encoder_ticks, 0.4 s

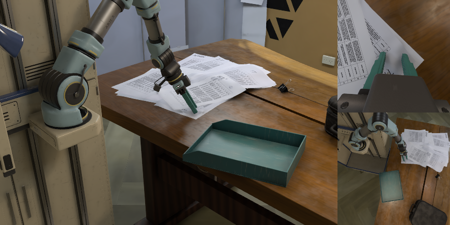R joints -4 40 7 119 -87 26 132, 696 -127 766, 36 -31 -88, -65 -76 0, 33. Torso joints 595. Camera -365 -1265 1520, 57 69 -44, 76 -65 -4
1999,2505,2128,3399,1056,2343,3550,33,595

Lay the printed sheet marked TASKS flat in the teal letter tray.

1998,2509,2128,3395,1058,2344,3549,26,595
